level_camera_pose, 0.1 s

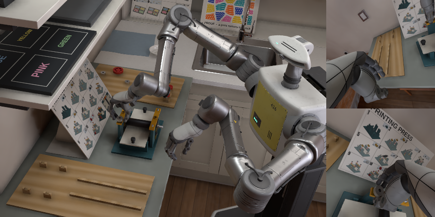R -121 1092 1376, 1 100 1, -90 0 44, 32, tips 15 27 134, 26 74 135, 7 75 135, -11 44 70. L 120 1051 1135, 0 100 1, 96 0 29, 30, tips 15 -28 134, 25 -74 135, 7 -73 135, -11 -74 131. Base. Camera 1235, 4 60 80, 100 -6 0
R470773594501600501410500544032t500500500i500500500m500500500r500500500 L530763534500600501596500529030t500500500i500500500m500500500r500500500 B500500500

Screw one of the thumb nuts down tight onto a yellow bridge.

R470773594501600500400501493031i500499500r500500501 L530763534500600501596500529029i499499500m500501500
